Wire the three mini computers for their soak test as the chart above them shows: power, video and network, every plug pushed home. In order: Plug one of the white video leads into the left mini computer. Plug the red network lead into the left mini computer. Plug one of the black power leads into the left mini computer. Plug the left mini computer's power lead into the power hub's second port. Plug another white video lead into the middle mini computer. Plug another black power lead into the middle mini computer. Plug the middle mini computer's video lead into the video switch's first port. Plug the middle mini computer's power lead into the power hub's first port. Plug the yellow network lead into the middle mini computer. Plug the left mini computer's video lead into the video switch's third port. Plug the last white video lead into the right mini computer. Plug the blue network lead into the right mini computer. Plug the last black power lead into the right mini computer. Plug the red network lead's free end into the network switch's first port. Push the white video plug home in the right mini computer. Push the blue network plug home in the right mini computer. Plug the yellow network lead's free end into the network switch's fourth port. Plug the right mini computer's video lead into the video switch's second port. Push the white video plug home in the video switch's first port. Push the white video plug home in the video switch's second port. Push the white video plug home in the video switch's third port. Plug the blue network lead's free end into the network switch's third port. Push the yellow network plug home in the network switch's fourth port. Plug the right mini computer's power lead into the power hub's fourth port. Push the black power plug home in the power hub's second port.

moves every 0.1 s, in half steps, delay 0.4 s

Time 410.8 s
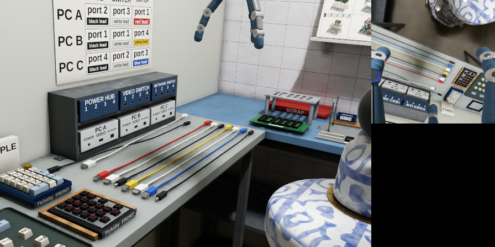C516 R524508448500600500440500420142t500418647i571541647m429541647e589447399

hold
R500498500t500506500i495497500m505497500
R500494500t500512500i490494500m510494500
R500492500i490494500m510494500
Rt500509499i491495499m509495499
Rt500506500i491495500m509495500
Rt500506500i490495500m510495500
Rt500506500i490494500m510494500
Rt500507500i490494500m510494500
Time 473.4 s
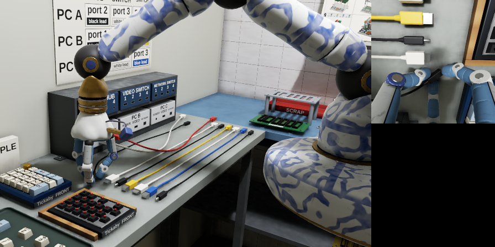C516 R449587438499600496414498449019t500487646i521512644m487508646e518482450

R502500507453526512500t500501500
R504502508455522513500
R504504508455518516500
R502504507455514516500
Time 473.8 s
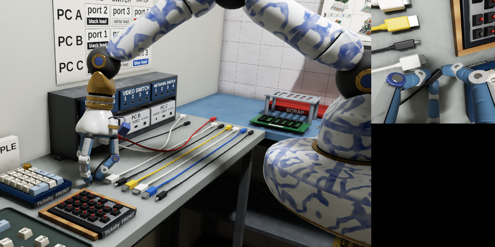C516 R449587438492594468405483475018t500488646i521512645m488508646e522483466

R502504507456512519500
R504504505456508519500
R504504505457506520500
R504506505457504520500
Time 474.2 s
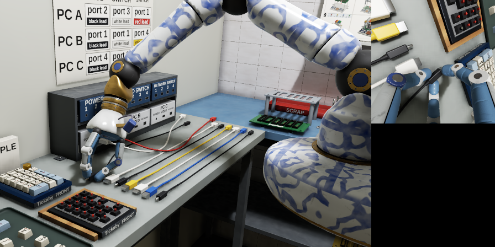C516 R449587439477579443405469496018t500488646i521512645m488509646e528489485

R502508504460502520500
R500510503472502514500
hold
hold
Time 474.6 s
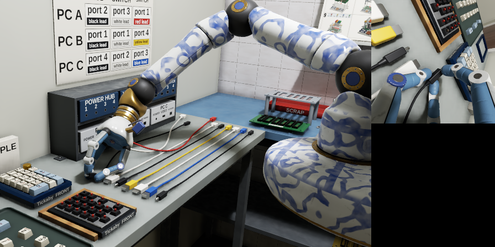C516 R449586440464555424410458512018t500489646i521512645m488509646e536506503

hold
R498510499t500501499i497498499m507493496
R498508499t500505497i492495497m512491493
R497506500t500508496i488493495m515489491
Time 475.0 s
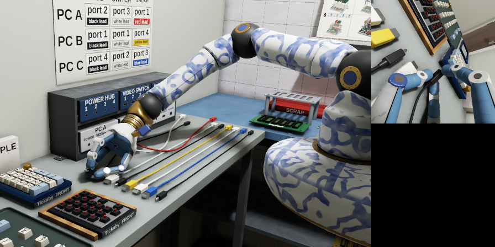C516 R450585440461540417413455520017t500491645i521512645m487510647e539514507

R497504500t500508496i491495496m515488491
R497500500i493496497
R498496499m514488491
R498492499
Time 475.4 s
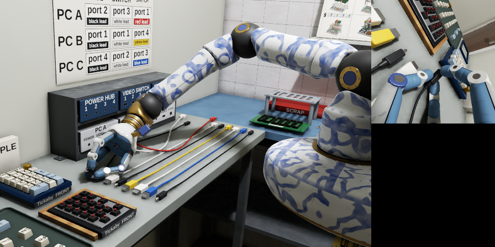C516 R450585440461540417413455520014t500491645i518510644m488510646e539514507

R500490500t500508496i495498498m511489493
Rt500506497i498500500m508490495
hold
Ri498499499
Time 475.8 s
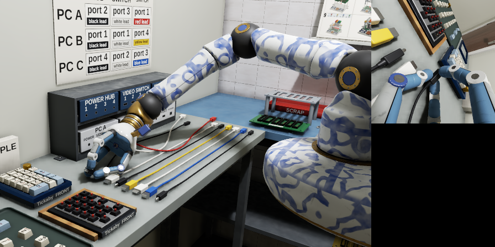C516 R449585440460540417413455520013t500491645i517509644m489509646e539514507

Rt500507496m509489494
R500496500500504500500
R503488500504520498500
R507478500508538496500
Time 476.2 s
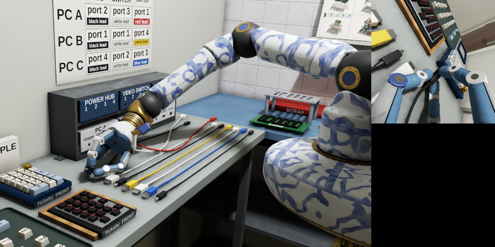C516 R449584440460539417413454520014t500490645i517510645m488509647e540513507

R514474505509548494500t500508496m509489494
R514476511509552494500t500509495i496498499m510488493
R514480515509552492500t500511494i495497498m512487492
R513484520507552490500t500510495i497498499m510488493
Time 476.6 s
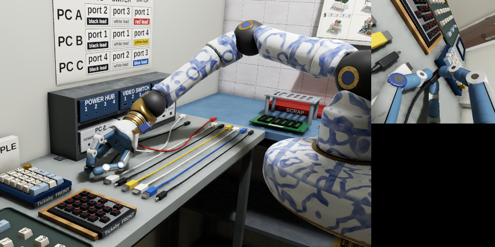C516 R449582440453541422415455527014t500490645i517509644m488509646e542512509

R511488526507554490500t499511494i496497498m512487492
R510490530507554490500t499510495i497498499m510488493
R507494533506554489500t499511494i496498498m512487492
R503498532504554488500t499511494i495497498m512486491e488534499
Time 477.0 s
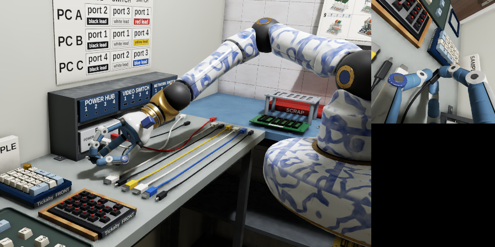C516 R452578444429550450430457557013t500490645i517509644m488508646e556512517

R500500533503556490500t499511494
R497504533503556490500t499511494
R492508534501556488500t499511494i496497498
R487510533500554487500e443508469
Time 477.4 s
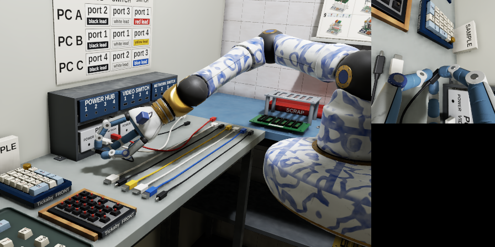C516 R453577451420557481452459578013t500490645i517509644m488508646e558519519

R483512532498554489500e439510464
R478516529498554489500e431512458
R474518525500548490500e439512459
R473518520499536492500
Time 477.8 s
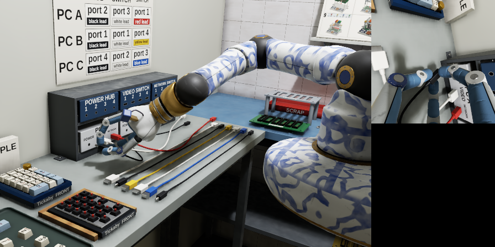C516 R452578460424564512482462591013t500490645i517509644m488508646e549522515

R480512513498520496500
R492504504500508500500t499509495i500499500m510486493
Rt499508496i502501501m508489494
Rt499508496
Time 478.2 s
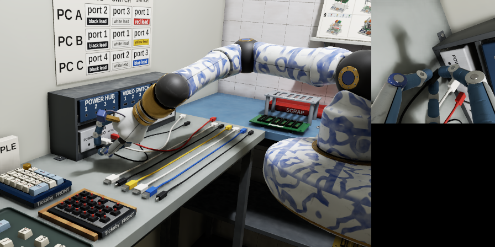C516 R449581465435569532508464593013t500490645i517509644m488508646e540524509

Rt499509495i502500500
Rt499510495
R499500502
R496500505498498499500t500505497i498501499m506493496
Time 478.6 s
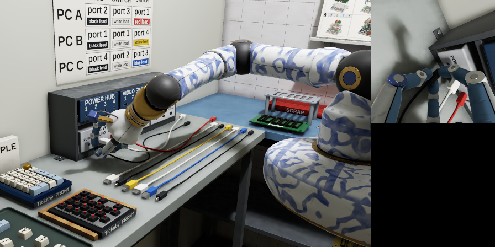C516 R447582466438570536513464592014t500490646i518509645m488508647e537525506

R496500509497498498500
R493498510495498496500
R492498507
R495500504
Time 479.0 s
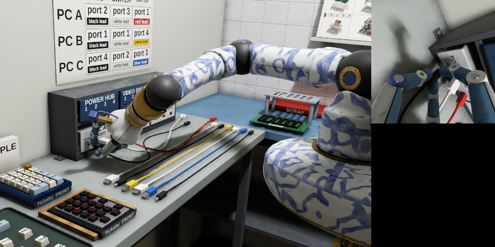C516 R447582466438570536513464592014t500490645i519509645m488508647e537525506

hold
hold
hold
hold
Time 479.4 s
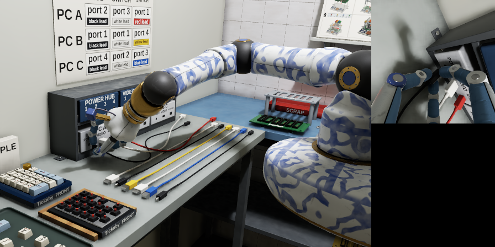C516 R445582468439572533511466593014t500489645i517510644m488508647e538524507

R496498502500500497500
R492496504498500496500
R492496504498500496500
R495498504
Ri502500501m505494497
R498500503t500507497i501500501m507493496
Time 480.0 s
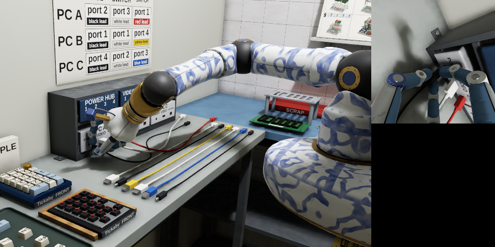C516 R445582468439572533511466593014t500489645i517510644m488508647e538524507

Rt500509496i499498500m508492495
Rt499510495i497497498m510491494
R496500502t499511494i495496497m512490492
R495500504t499512494i494495497m514489492
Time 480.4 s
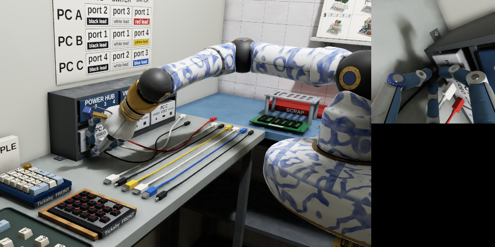C516 R444582469441574533510467594014t500489645i516510644m487507647e537524506

R492500507
R491500508t499512494m514490492
R490500510
hold
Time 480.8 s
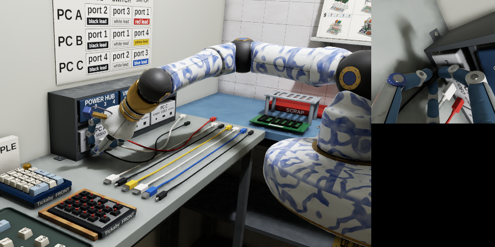C516 R444582469441573533510467594013t500490645i516509644m487507647e537524506

Rt499512493i497497497
hold
hold
R498502503
R502502501t499512494i498497498m516492492
